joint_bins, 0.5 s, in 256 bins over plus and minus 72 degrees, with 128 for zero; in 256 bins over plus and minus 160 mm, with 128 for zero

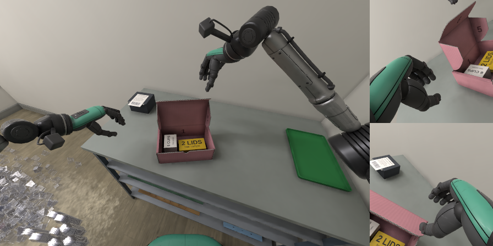R joints 70 34 -46 103 53 -84 46, 558 -69 303, 5 24 -97, 98 16 9, 54, tips 15 12 124, 21 81 125, 4 81 126, -13 82 121, -28 85 109. L joints -22 69 19 126 88 -33 -10, 447 244 182, 28 -36 -89, -80 43 -42, 29, tips 14 -25 124, 21 -69 125, 4 -69 125, -12 -70 121, -28 -72 109. Torso joints 295. Base. Head 0 40. Camera 116 0 534, 71 0 -70, 1 -100 0

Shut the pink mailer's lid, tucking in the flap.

143 102 107 113 112 113 136 143 128 128 128 128 128 128 128 128 128 128 128 128 128 128 128 127 128 129 129 126 127 129 79 128 128 128 128 128 128 128 128 128 128 128 128 128 128 128 128 128 128 128 128 128
